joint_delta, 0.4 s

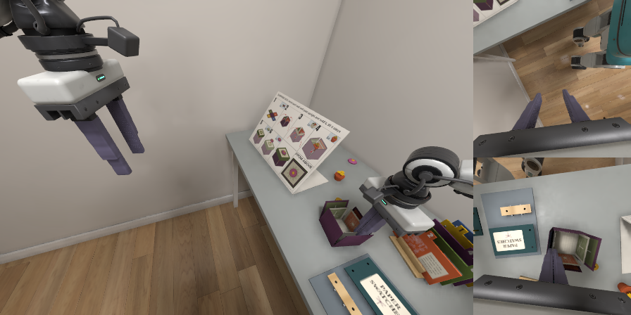R joints 103 65 -115 113 -89 77 -54, 401 -319 853, -3 -1 -100, 98 18 -3, 0. L joints 116 57 -82 112 -65 111 -20, 369 260 1101, 0 0 -100, -98 -18 0, 54. Torso joints 337. Base. Camera 154 11 1315, 75 10 -65, 13 -99 0

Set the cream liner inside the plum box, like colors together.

R494502498500494494500510 B500500500
